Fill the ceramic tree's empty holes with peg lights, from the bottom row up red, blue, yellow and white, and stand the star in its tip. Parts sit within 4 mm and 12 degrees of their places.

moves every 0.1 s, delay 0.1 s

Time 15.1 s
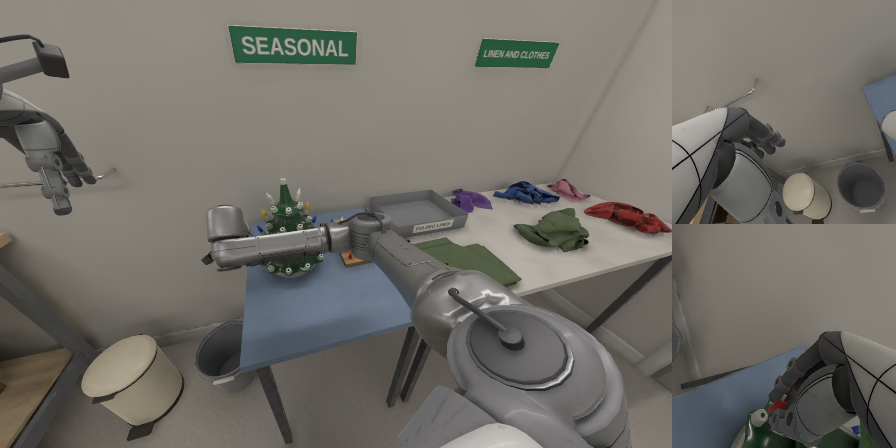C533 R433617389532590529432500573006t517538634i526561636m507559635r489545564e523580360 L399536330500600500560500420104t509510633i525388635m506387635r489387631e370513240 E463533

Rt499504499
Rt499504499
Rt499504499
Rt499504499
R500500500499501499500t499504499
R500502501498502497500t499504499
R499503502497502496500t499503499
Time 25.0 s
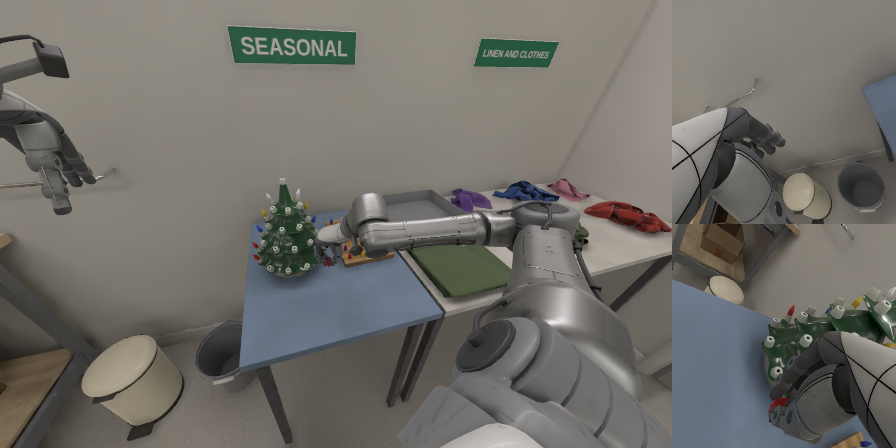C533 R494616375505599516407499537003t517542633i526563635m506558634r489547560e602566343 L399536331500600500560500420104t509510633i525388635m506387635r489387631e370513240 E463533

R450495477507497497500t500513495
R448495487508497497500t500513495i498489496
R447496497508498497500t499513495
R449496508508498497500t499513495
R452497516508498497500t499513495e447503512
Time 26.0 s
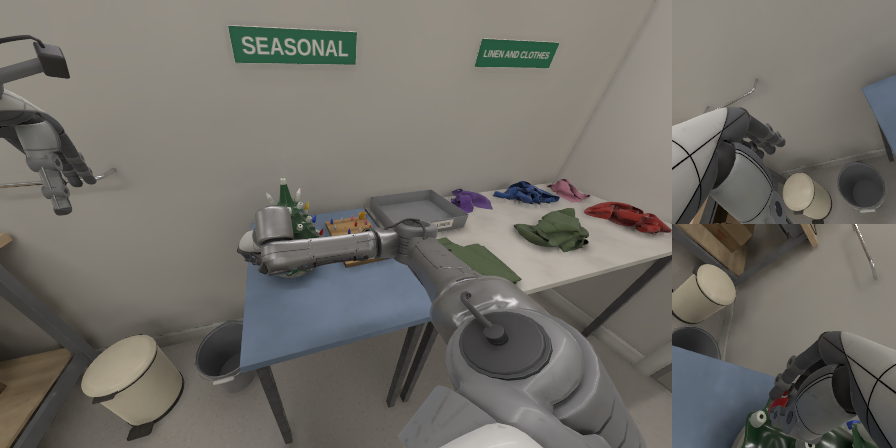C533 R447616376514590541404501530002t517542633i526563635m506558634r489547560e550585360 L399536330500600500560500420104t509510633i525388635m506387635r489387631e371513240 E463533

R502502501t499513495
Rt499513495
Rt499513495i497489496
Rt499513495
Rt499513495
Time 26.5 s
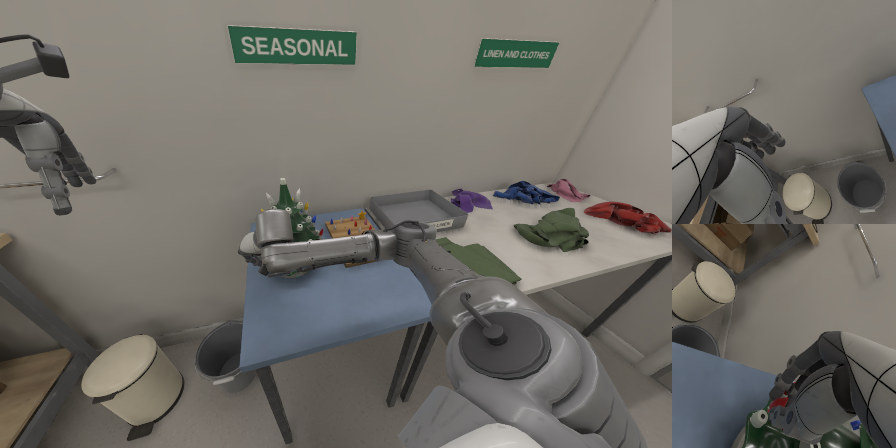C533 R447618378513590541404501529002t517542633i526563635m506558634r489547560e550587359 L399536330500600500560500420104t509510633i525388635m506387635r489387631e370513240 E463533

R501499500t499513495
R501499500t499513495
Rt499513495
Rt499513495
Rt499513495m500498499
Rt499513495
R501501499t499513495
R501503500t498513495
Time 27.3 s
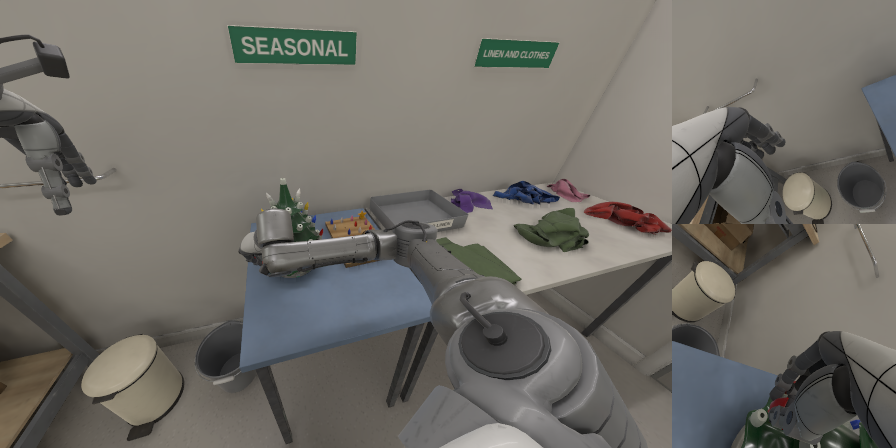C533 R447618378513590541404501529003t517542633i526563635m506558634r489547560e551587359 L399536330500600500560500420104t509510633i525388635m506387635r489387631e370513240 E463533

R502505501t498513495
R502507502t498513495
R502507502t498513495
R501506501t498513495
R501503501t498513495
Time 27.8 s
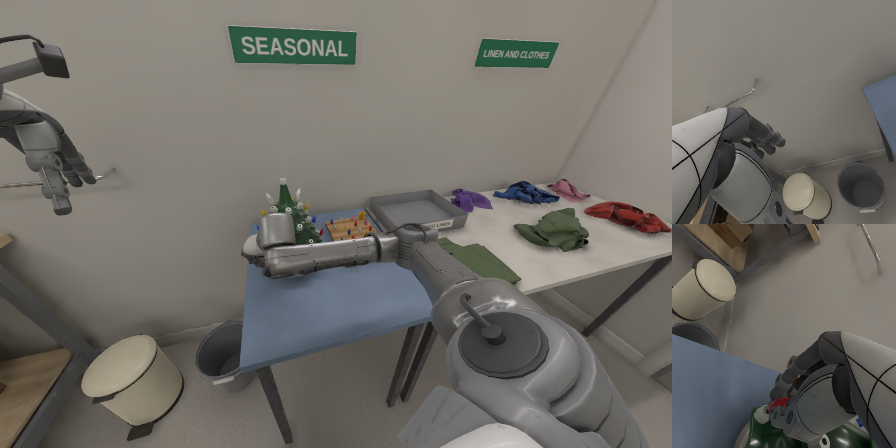C533 R447621379513590541404501529003t517542633i526563635m506558634r489547560e552588359 L399536330500600500560500420104t509510633i525388635m506387635r489387631e370513240 E463533

R501501500t498513495
Rt498513495i497488496
Rt498513495
Rt498513495
R500500499t498513495
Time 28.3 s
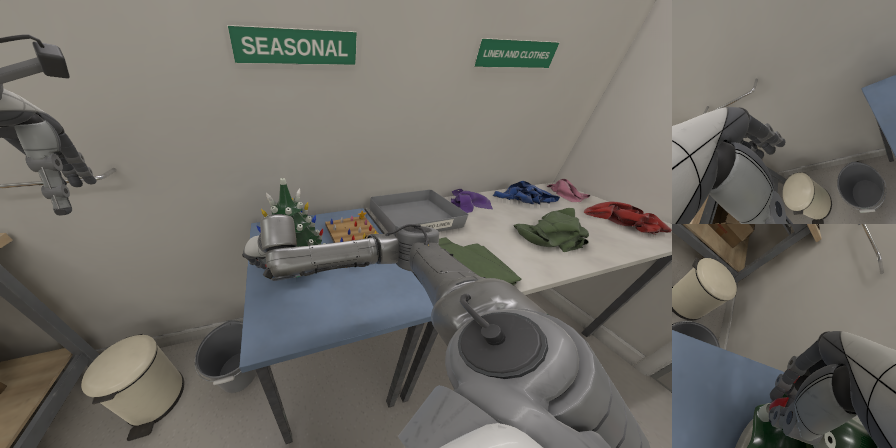C533 R448622380513590541404501529003t517542633i525563635m506558634r489547560e552589358 L399536330500600500560500420104t509510633i525388635m506387635r489387631e370513240 E463533

R501502500t498513495
R501503501t499507498i499494498m500499500
R501502501t500501500i501500500m500500501
R501501500t500499500i500501500m500501500
hold
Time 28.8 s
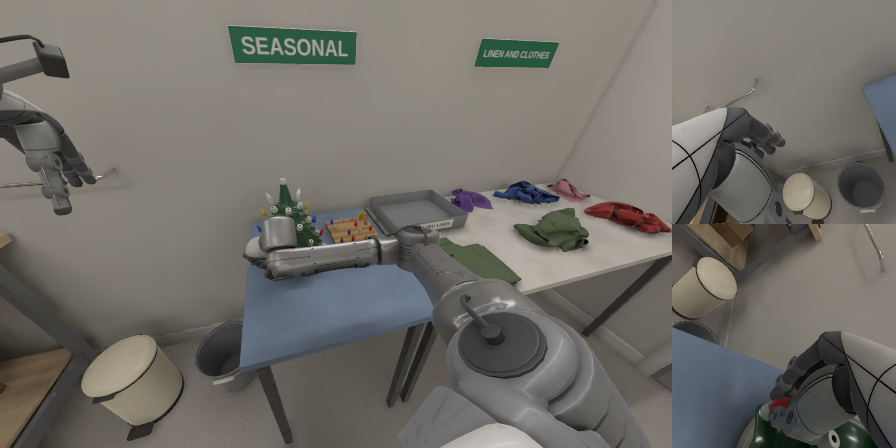C533 R448624381513590541404501529004t517541634i526563636m506558635r489547560e553589358 L399536330500600500560500420104t509510633i525388635m506387635r489387631e370513240 E463533

Rt500499500i499501500m500502500
Rt500499500i499501500m500502500
R500497498t499495500i500505500m500507501
R499492495t499492500i500507499m500512500r500498505
R498482491i500505499m500510500
R498472486i500501500m500505501r500499506
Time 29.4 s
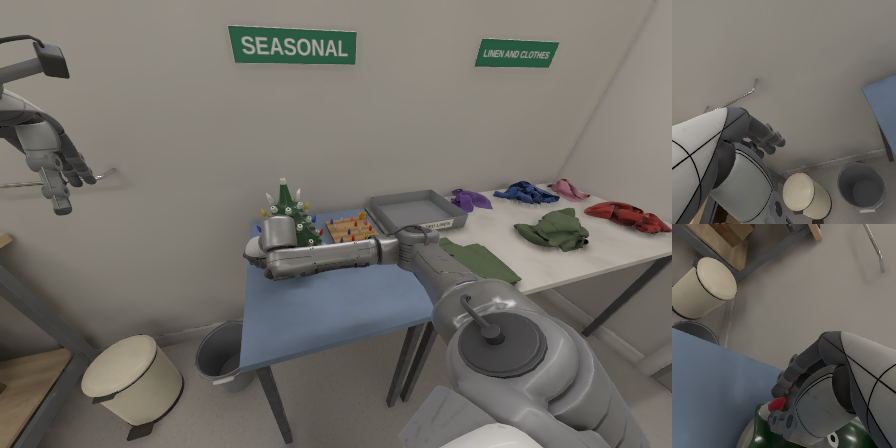C533 R448623380513590541404501529016t516536634i525569635m506566635r489546561e552589358 L399536330500600500560500420104t509510633i525388635m506387635r489387631e370513240 E463533

R508473481498500501500t500498501m500500501r500499506
R526484477494499502500r500499505
R540495477492499502500r500499504
R547500481492500502500r500499502e549491492
R549503488491500502500
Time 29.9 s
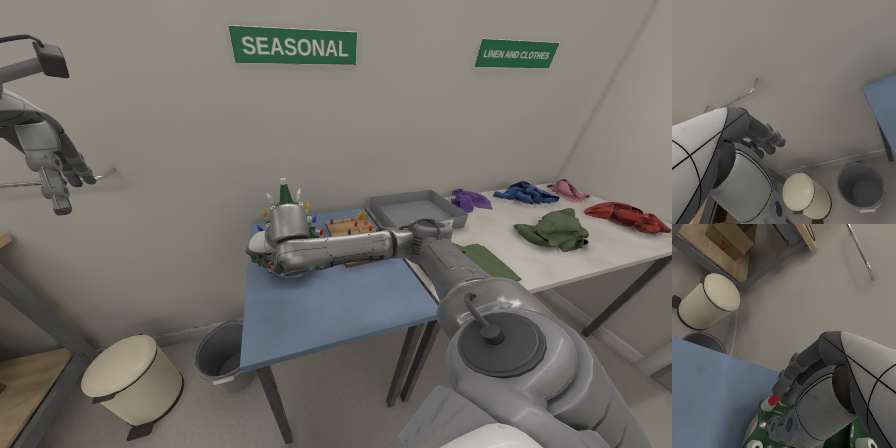C533 R457613370510593535404500528023t515531635i525570635m506570635r489544570e562585358 L399536330500600500560500420104t509510633i525388635m506387635r489387631e370513240 E463533

R550504495491499502500
R550504504491499501500
R549504513492499501500
R547503520492500502500
R545503524493500502500
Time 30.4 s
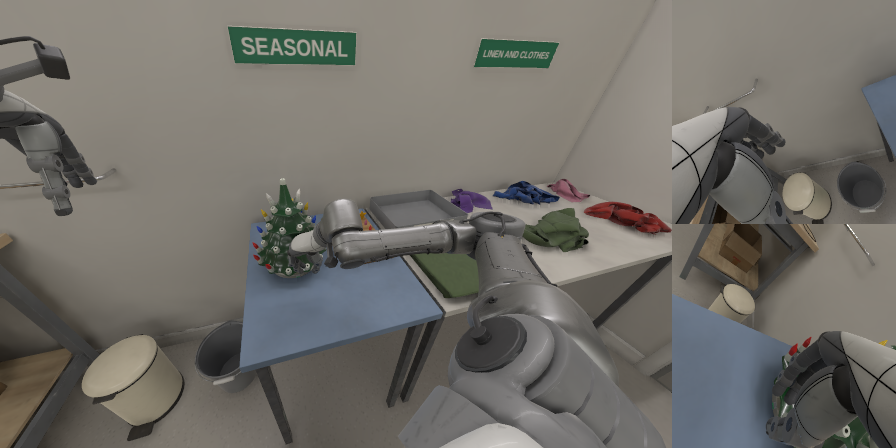C533 R483616369506598520404501527023t515531635i525570635m506570635r489543571e593573349 L399537330500600500560500420104t509510633i525388635m506387635r489387631e370513240 E463533

R542503529494499502500
R537503534494499501500
R532503538495500501500
R526503542496500501500
R522503544496499501500
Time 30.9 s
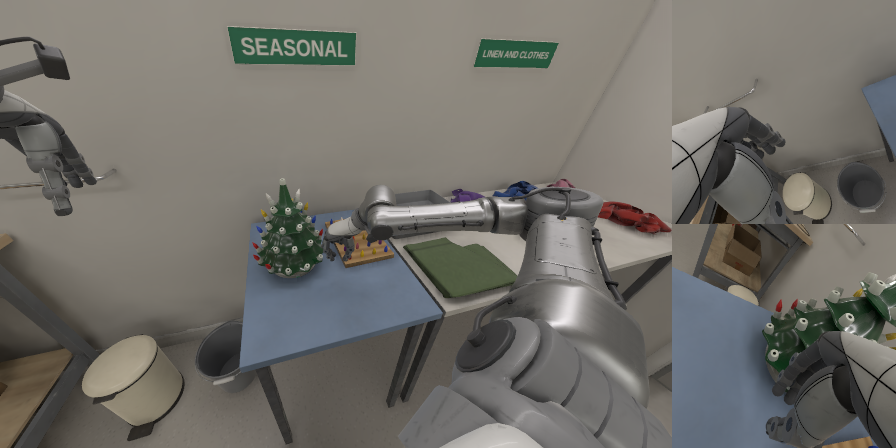C533 R505618386502600508403500526023t515531635i525570635m506570635r489543571e607555340 L399537330500600500560500420104t509510633i525388635m506387635r489387631e370513240 E463533

R517503546497499501500
R514503547498499500500
R512503547498499500500
R511503547
R510503548499500499500
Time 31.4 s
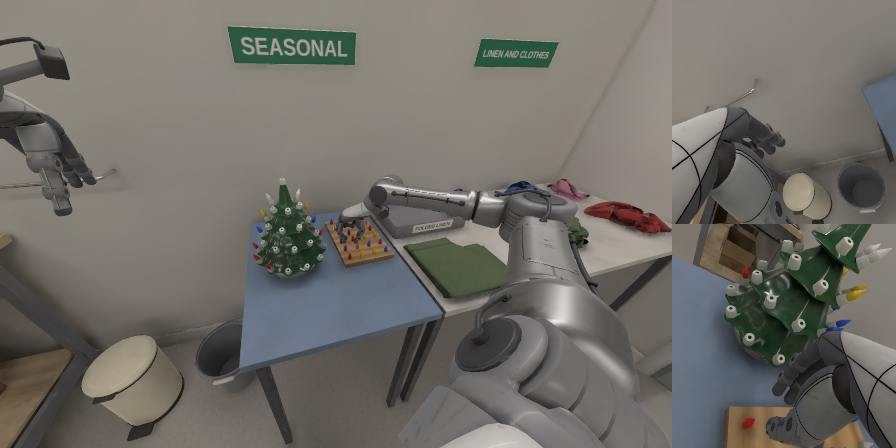C533 R515621412500600502403499524023t515531635i525570635m506570635r489543571e601561345 L399537330500600500560500420104t509510633i525388635m506387635r489387631e370513240 E463533

R509505544499500499500
R508509539
R506511528501499499500
R503512513
R501509503501500499500
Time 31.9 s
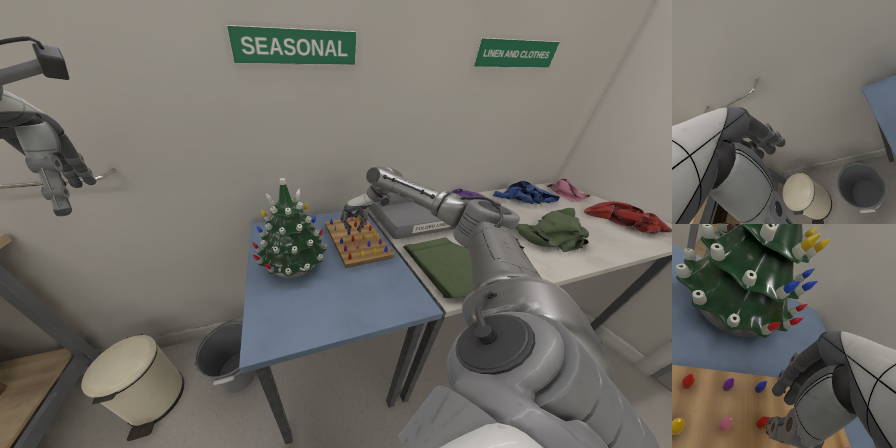C533 R520625435499600499403499523023t515531635i525570635m506570635r489543571e584570354 L399537330500600500560500420104t509510633i525388635m506387635r489387631e370513239 E463533

hold
R500499499
hold
hold
hold
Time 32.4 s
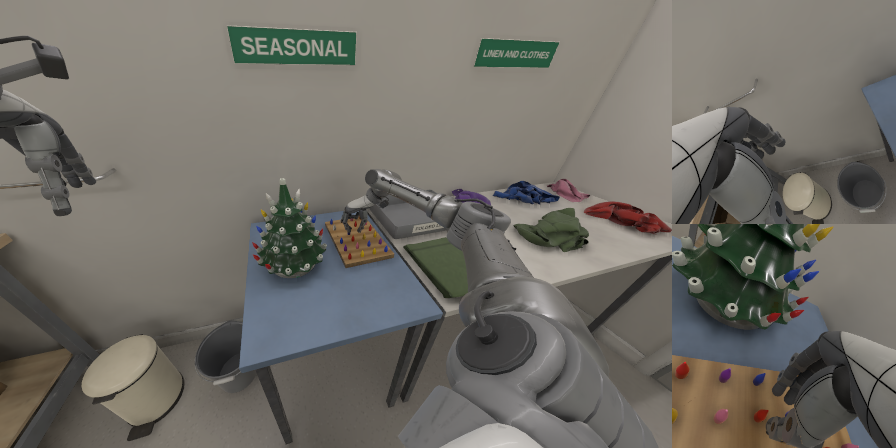C533 R520628436500600500403500523023t515531635i525570635m506570635r489543571e582572354 L399537330500600500560500420104t509510633i525388635m506387635r489387631e370513239 E463533

hold
R500498498
hold
R499498498
hold
R500498498
R500499498
R500504498
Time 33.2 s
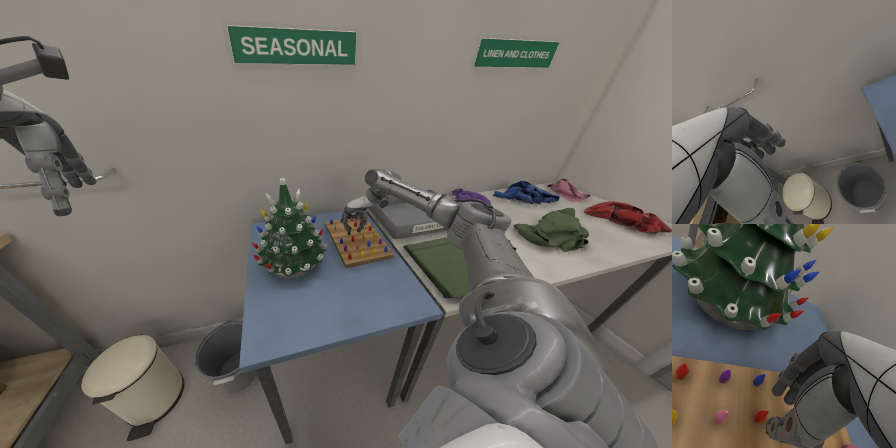C533 R520627436500600500403500523023t515531635i525570635m506570635r489543571e582572354 L399537330500600500560500420104t509510633i525388635m506387635r489387631e370513239 E463533

R500510498t500503500i500498500m500498500
R501515499t501506500i500495500m500495500
R501518499
R499516498t501505500i500495500m500495500
R499512498t501504500i500495500m500495500
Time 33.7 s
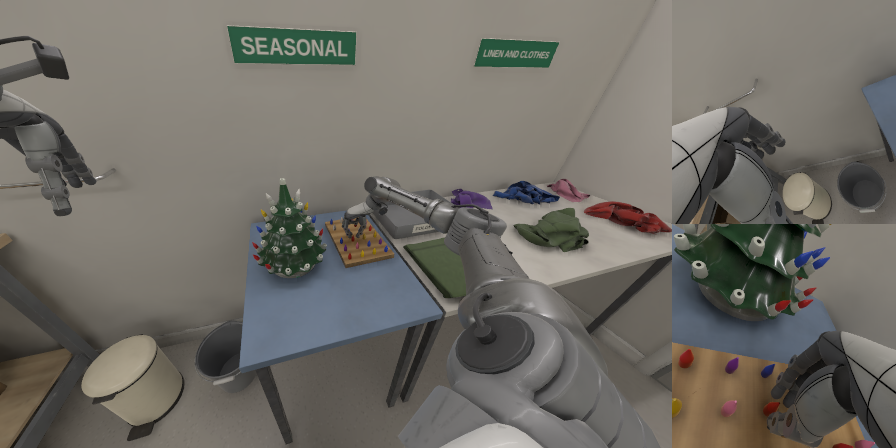C533 R520635436500600500403500523013t516537635i525566635m506565635r489543571e581575354 L399537330500600500560500420104t509510633i525388635m506387635r489387631e370513239 E463533

R500505498t500502499i500499499m500499499
Rt501508497i500496498m500497498r500500499
R500499498t501512496i499494498m500496498r500500497
Rt500506498i499496499m500498499
Rt500504499i499495499r500500497
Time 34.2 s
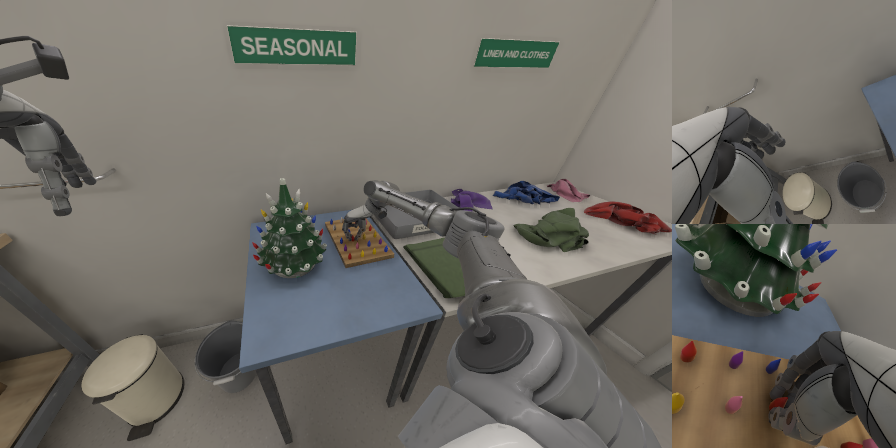C533 R520638436500600500403500523004t517542633i526564635m506560634r489543569e581577354 L399537330500600500560500420104t509510633i525388635m506387635r489387631e370513240 E463533

R500497499t500505499i499494498m500499500r500500497
R500492499t500508498i499493498r500500497
R500485498t500509497m500498499r500500497e500492502
R500473496t500510497i499492498m500497499r500501497e504485501
R499463492501499500500t500510497r500501497
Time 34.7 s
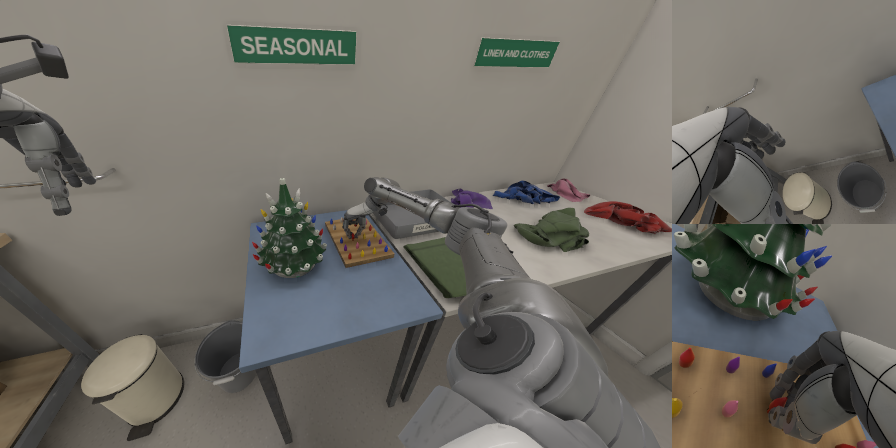C533 R520633436500600500403500523004t517542634i526564635m506559633r489543565e582575354 L399536330500600500560500420104t509510633i525388635m506387635r489387631e370513239 E463533

R495465478501497500500t500509497r500501497
R492474462501495501500t500510497i498491497
R490484453502494501500t500511496i497490496m500498499r500501498
R488491450503493501500t500513496
R487494448503493501500t501513495m500498499r500502499
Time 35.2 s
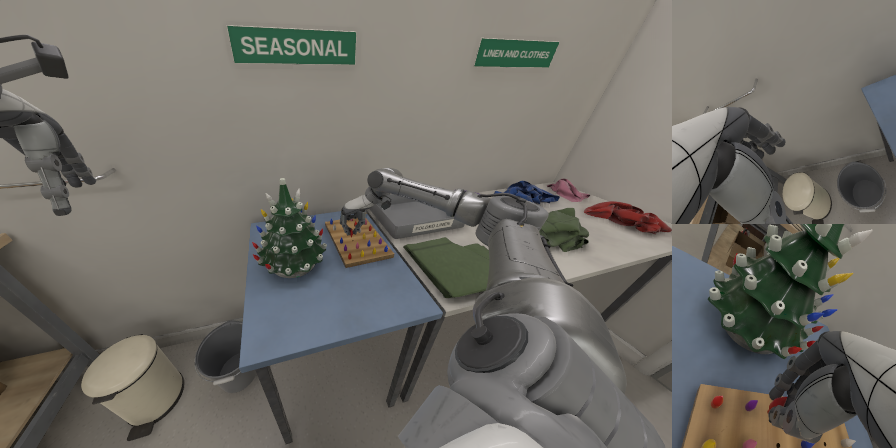C533 R516620419500600504401499515003t517542634i526564636m506558633r489545561e594565349 L399536330500600500560500420104t509510633i525388635m506387635r489387631e370513240 E463533

R487495448504493501500t501514495i498489496m500498499
R486495448505493501500t500513495e518481487
R483495448505492501500t500513495i498488496m500497499
R478495451506492501500t500513495
R474495455507493501500t500513496m500498499
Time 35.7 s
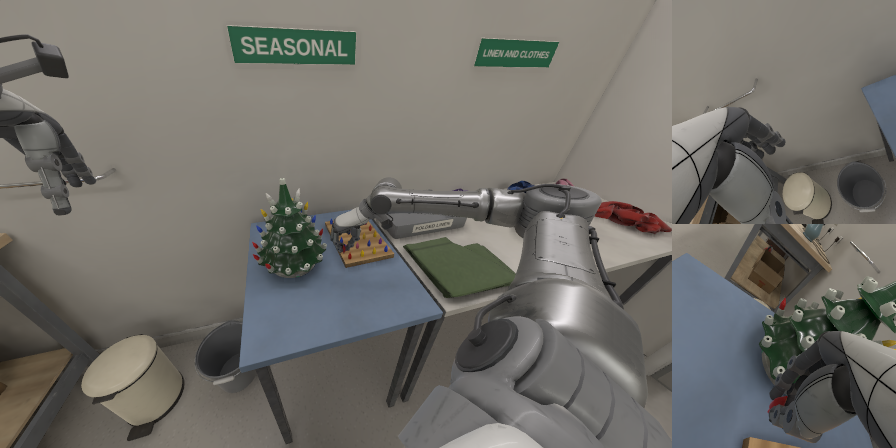C533 R507617393498599514400498501002t517543633i526564636m506557633r489547560e606555341 L399536330500600500560500420104t509510633i525388635m506387635r489387631e370513240 E463533

R468495458507493501500t500512496
R464495462508493501500t500511496i498489496
R459495468509493501500t499506498i498493498m500502501
R455495474509492501500t499505498i498494498m500503501
R452495484509493501500t499504499i498493498
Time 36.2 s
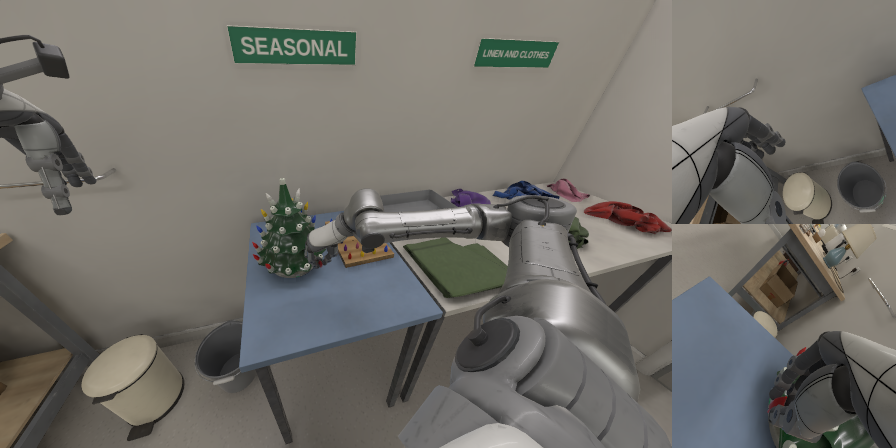C533 R488615373494596529401498488003t517542634i526564636m506557633r489547560e602562344 L399536330500600500560500420104t509510633i525388635m506387635r489387631e370513240 E463533

R452496494509494500500t499504499i498492497
R457501502508495500500t499506498i498491497m500500501
R465505506506496501500t500509497m500499500
R479508507504498501500t500511496m500498499
R492509505502499500500t500511496i499491497m500498499
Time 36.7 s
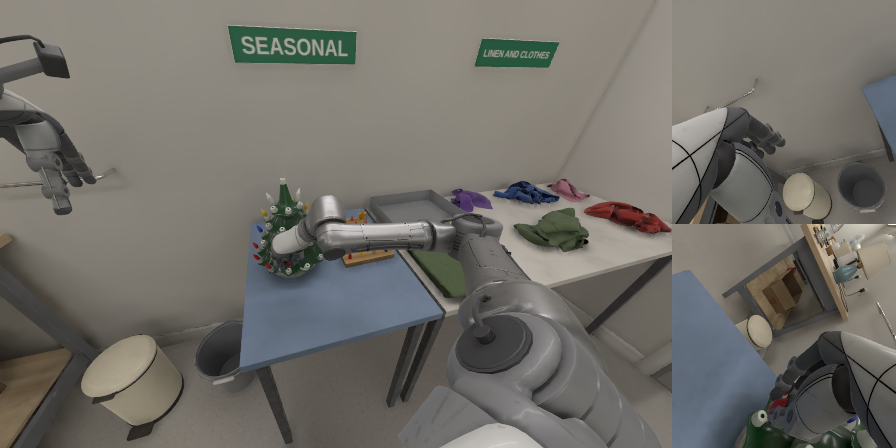C533 R465615374491591541402500478004t517541634i525563636m506558634r489547560e582578354 L399536330500600500560500420104t509510633i525388635m506387635r489387631e370513240 E463533

R499506502t500509497i499492497m500499499
Rt499507498
Rt499508498m500499500
R500499499t500509497
Rt500510497
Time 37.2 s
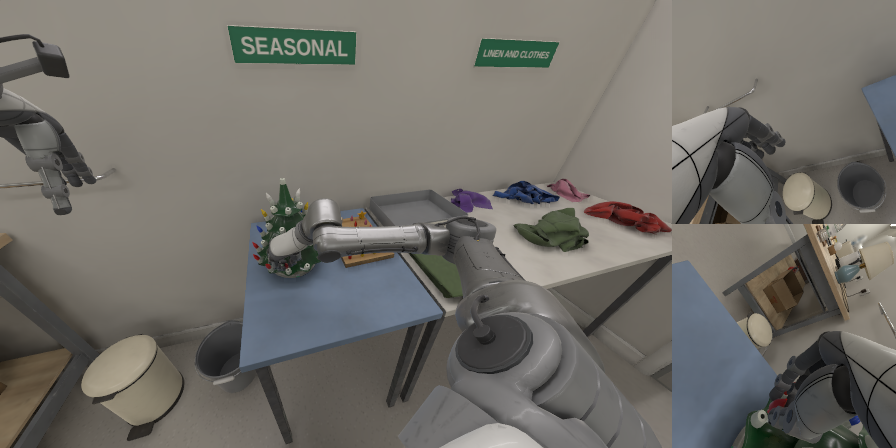C533 R464618375491590542403500478004t517541634i526563635m506558634r489547560e579581354 L399536330500600500560500420104t509510633i525388635m506387635r489387631e370513240 E463533

Rt500509497
R500501500t499507498i498493498
R499503501501501499500t499507498
R499505502501501498500t499506498m501500500
R499506502t499506498
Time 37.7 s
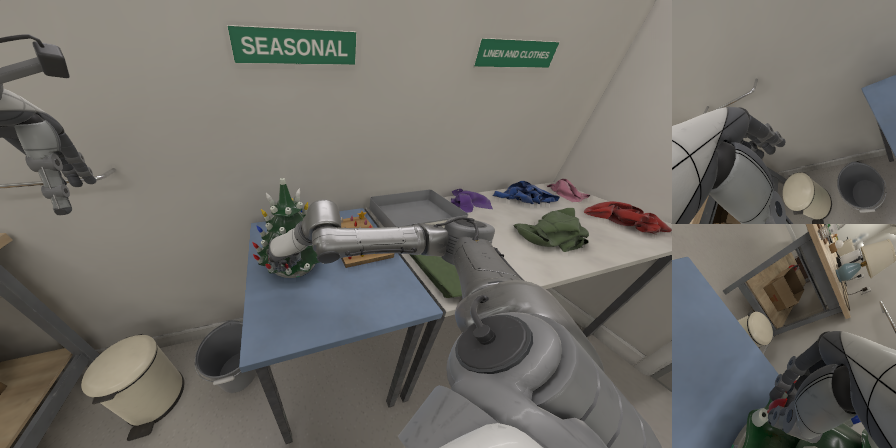C533 R464619376492590542402502478004t517541634i526563636m506558634r489547560e579581354 L399536330500600500560500420104t509510633i525388635m506387635r489387631e370513240 E463533

R499506502t499505498i499495498m500501500r500499501
R500505502t499505498
R500503501t499505498r500499502
R500501500t500508498i499493498m500499500
Rt500510497i498492497m500498499r500501500
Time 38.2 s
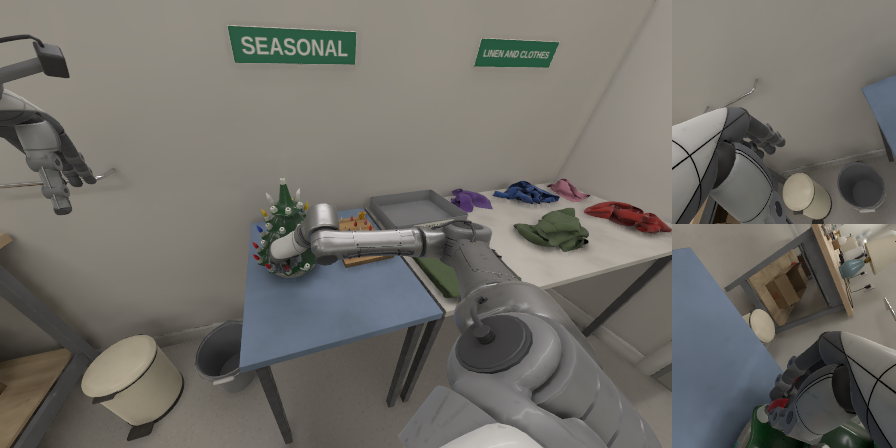C533 R464622377493590542402502478004t517540634i526563635m507559634r489546562e578583354 L399536330500600500560500420104t509510633i525388635m506387635r489387631e370513240 E463533

Rt500511497
Rt500510497m500498499r500501498
R500500499t500510497
R500502500t500510497
R500503501t500505499i499496499m500499500
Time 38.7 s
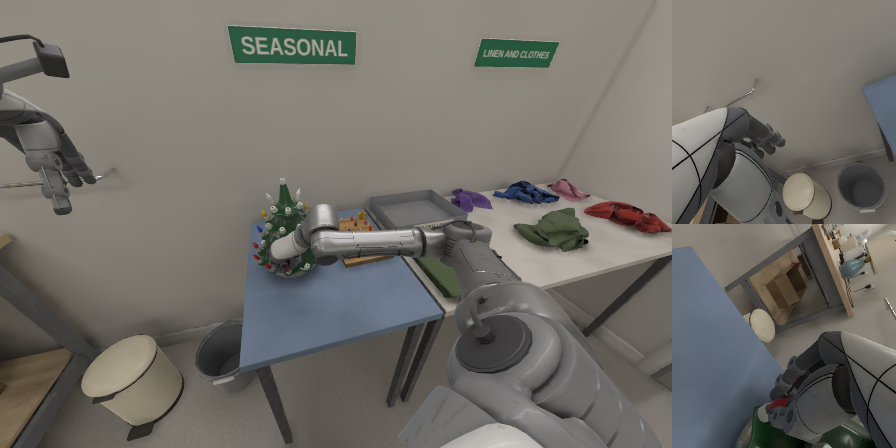C533 R464623377493590543402502478003t517541634i526563635m507558634r489547560e578583354 L399536330500600500560500420104t509510633i525388635m506387635r489387631e370513240 E463533

R500503501t500501500i501500500m500501500r500500501
Rt500499500i500501500
hold
Rt500499500i499501500m500502500
Rt500499500i500501500
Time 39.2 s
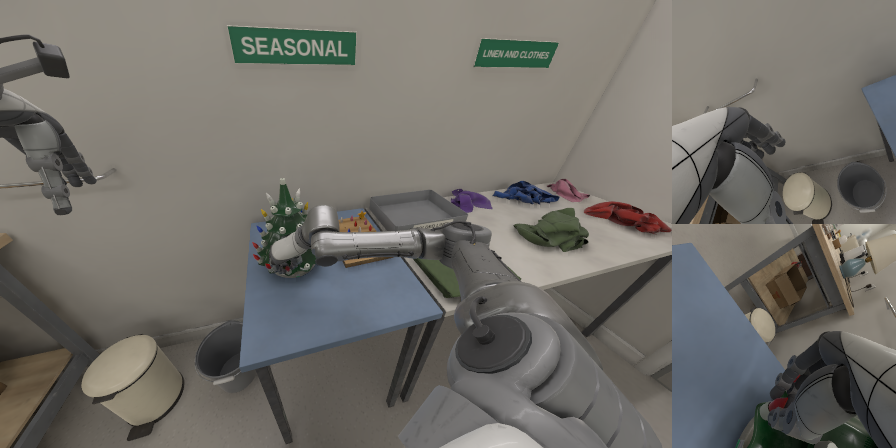C533 R464624378493590543402502478006t517539634i526565635m507559633r489547561e578584354 L399536330500600500560500420104t509510633i525388635m506387635r489387631e370513240 E463533

R500496497t499495500i500505500m500507501
R500491495t499491499i500508499m500509501r500498505
R501483491t499493500i500506500m500508501r500497507
R503474486499501500500i500502500r500497507
R513475483497503500500i500498500r500499505
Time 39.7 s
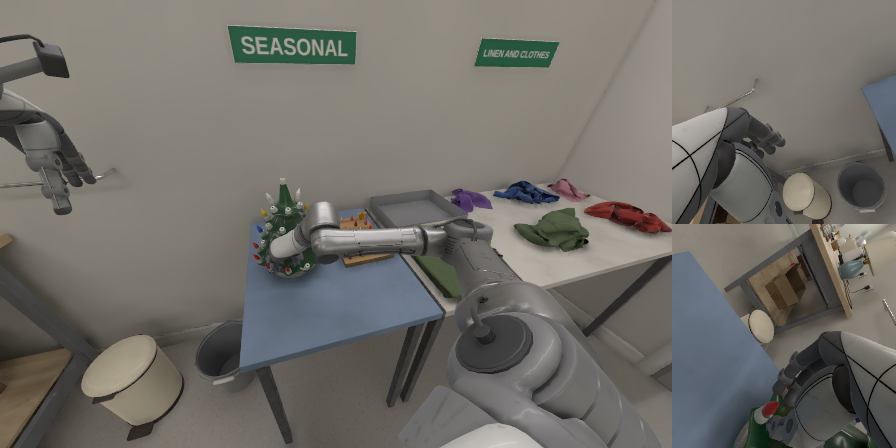C533 R464619376493590543402502479023t515531634i526572635m507569635r489544567e578582354 L399536330500600500560500420104t509510633i525388635m506387635r489387631e370513240 E463533

R528484483495506501500i500498500m500501501r500500503
R541495488493509503500r500500502
R546502496491511503500
R547505506490513503500
R544506516490514502500
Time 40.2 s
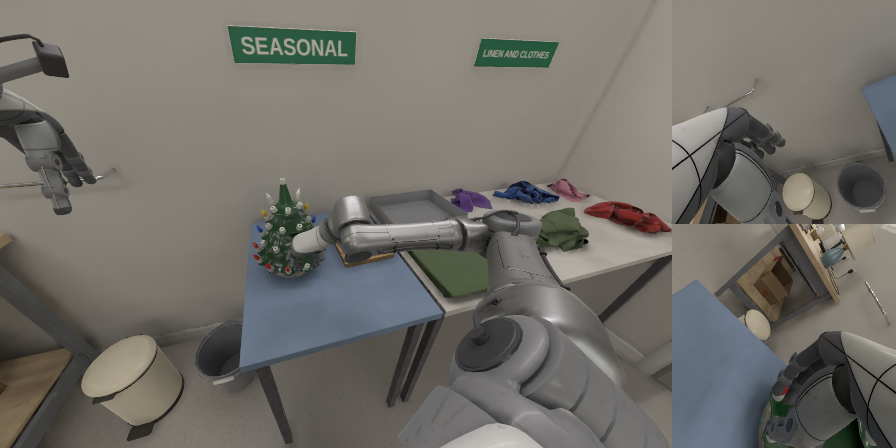C533 R483614370494595532400496494023t515531634i526570635m507570636r489543571e595572348 L399536330500600500560500420104t509510633i525388635m506387635r489387631e370513240 E463533

R541507524490514501500
R538506529490513501500
R535506534491514501500
R531505537492515501500
R526506540492515500500
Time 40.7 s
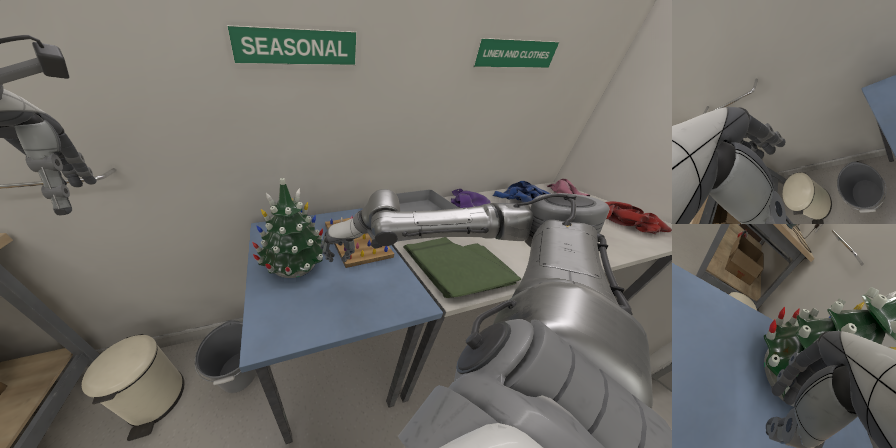C533 R504618385497599515403494522023t515531634i526570635m507570636r489543571e609558338 L399536330500600500560500420104t509510633i525388635m506387635r489387631e370513240 E463533

R521506543492514499500
R516508542493513499500
R513511536494512499500
R509512525497509499500
R504512511499504499500
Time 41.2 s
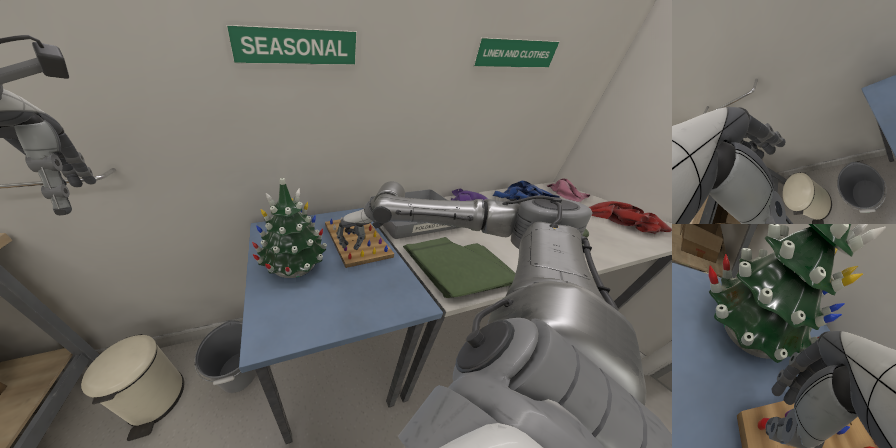C533 R515624407499600500411499546023t515531634i526570635m507570636r489543571e606561340 L399536330500600500560500420104t509510633i525388635m506387635r489387631e370513240 E463533

R501509502
hold
R499500498501500500500
hold
hold
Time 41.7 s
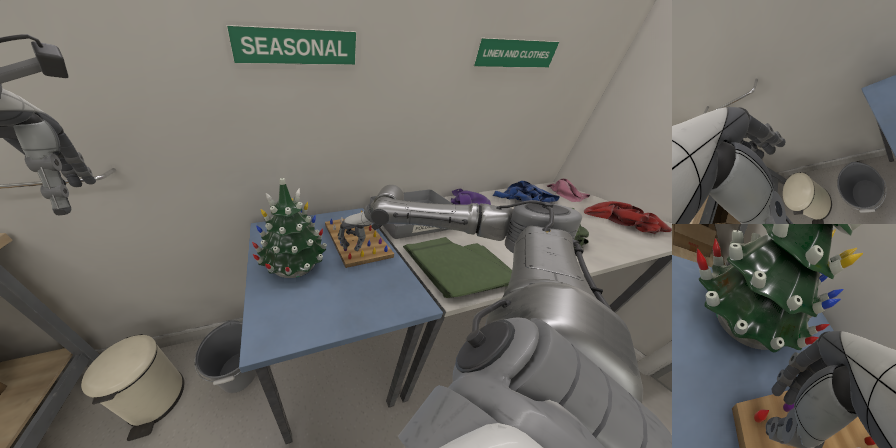C533 R515627409500600500412500547023t515531634i526570635m507570636r489543571e605564341 L399536330500600500560500420104t509510633i525388635m506387635r489387631e370513240 E463533

R500498499
R500499499
R500504499
R500510498t500502500i500499500m500498500
R500515498t501506500i500495500m500494500
R500517499
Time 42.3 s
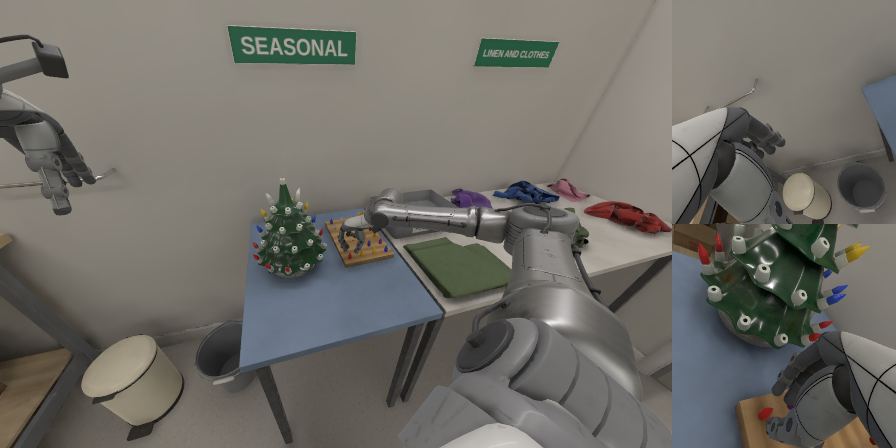C533 R515631408500600500412500547022t515532634i526570635m507569636r489543571e605566341 L399536330500600500560500420104t509510633i525388635m506387635r489387631e370513240 E463533

R500516499t501505500i500495500m500494500
R500512498t501505500i500495500m500495500
R500506498t500501500i500499500m500499500
Rt500506498i499497499m500497498
Rt501510496i499495498m500495497r500500497
